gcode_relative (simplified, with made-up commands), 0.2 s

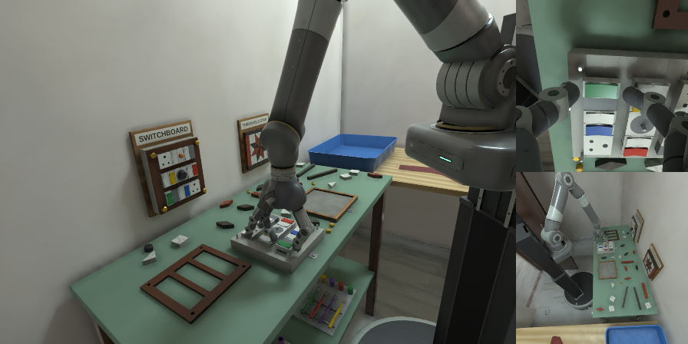R 491 2 891, 3 -2 -100, 79 -61 3, 48, tips 0 -37 176, 30 99 175, 0 34 178, -30 99 175. Base. Camera 532 602 1291, 2 -94 -33, -100 0 -8

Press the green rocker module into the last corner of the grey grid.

G91 G1 X0.9 Y-1.0 Z9.2 A0.4 B0.8 C-0.5 S49.1
M100 (index) 0.0 19.1 -12.1
M100 (ring) 0.0 19.3 -12.1
